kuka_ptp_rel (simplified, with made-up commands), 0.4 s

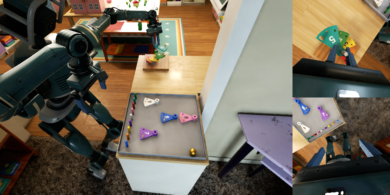R joints 129 38 -93 114 -53 97 -103, 331 -120 390, 0 0 -100, 0 -100 0, 110. L joints 61 98 -75 58 -49 82 -95, 314 663 179, 32 -39 -86, -78 -63 0, 27. Torso joints 374. Base. Camera 658 -411 801, -27 62 -74, 94 35 -4

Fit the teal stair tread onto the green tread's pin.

L: PTP_REL {A1 -1.58, A2 -0.94, A3 -2.85, A4 -0.76, A5 2.76, A6 -2.90, A7 -2.42}
L: GRIP(0.6)
